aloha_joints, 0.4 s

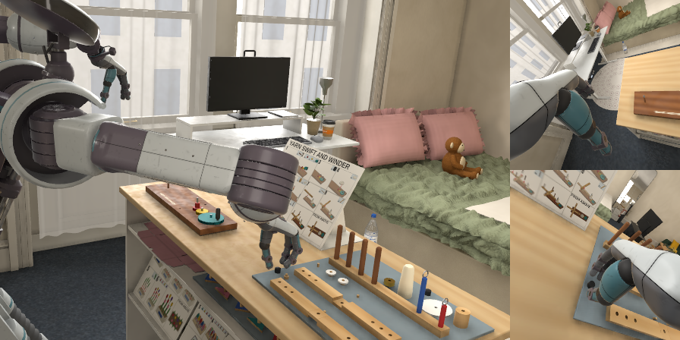R joints 115 61 -119 123 35 -61 90, 643 -258 44, 0 0 -100, 99 -13 0, 29, tips 21 33 153, 33 83 155, 9 83 154. L joints 71 119 -40 130 81 -67 61, 454 576 382, 0 0 -100, -82 -57 0, 119, tips 21 14 152, 30 -130 154, 6 -130 154. Torso joints 485. Base. Camera -233 -1396 755, 54 79 -29, 84 -54 7
[1.239, 2.074, -0.692, 2.270, 1.406, -1.168, 1.068, 1.00, 0.021, 0.014, 0.152, 0.030, -0.130, 0.154, 0.006, -0.130, 0.154, 2.002, 1.062, -2.070, 2.143, 0.610, -1.069, 1.575, 0.24, 0.021, 0.033, 0.153, 0.033, 0.083, 0.155, 0.009, 0.083, 0.154, 0.485, 0.000, 0.000, 0.000]

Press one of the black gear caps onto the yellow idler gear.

[1.239, 2.074, -0.692, 2.269, 1.406, -1.168, 1.067, 1.00, 0.021, 0.014, 0.152, 0.030, -0.130, 0.154, 0.006, -0.130, 0.154, 1.971, 1.054, -2.069, 2.127, 0.580, -1.053, 1.583, 0.24, 0.022, 0.034, 0.153, 0.033, 0.082, 0.155, 0.009, 0.083, 0.154, 0.485, 0.000, 0.000, 0.000]
